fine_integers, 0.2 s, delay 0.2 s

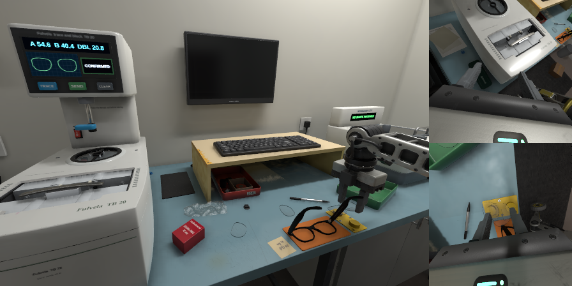R 407 -565 61, 0 -7 -100, -100 0 0, 40. L 429 314 274, 51 -54 -67, -73 -68 0, 80. Base. Head -20 17. Camera 127 -32 386, 90 -33 -29, -34 -94 0
40666,-56532,6096,21893,-21879,744,4001,42902,31367,27390,23929,-10352,10665,7999,0,0,0,-3478,2981

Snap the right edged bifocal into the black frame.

44772,-50846,7921,21879,-21858,777,3534,42950,31358,27342,23928,-10350,10658,7999,-6,-1,3,-3473,2982
